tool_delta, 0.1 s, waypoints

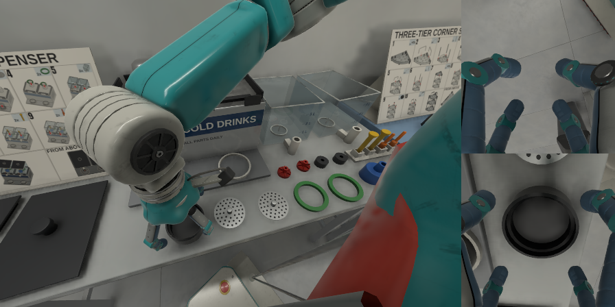R -93 301 117, -2 100 6, -49 4 -87, 96, tips 0 -55 123, 54 0 123, 0 54 123, -54 0 123. L -455 151 -202, -1 100 1, 77 0 64, 45, tips 0 30 123, 29 0 123, 0 -29 123, -29 0 123. Base. Head -40 47. Camera 1094, 0 73 68, 100 0 0

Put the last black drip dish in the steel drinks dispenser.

R499500525t500501500i500500500m500500500r500500500 L500501501500499500501i501500500m500499500r499500500 B500500500 E504498
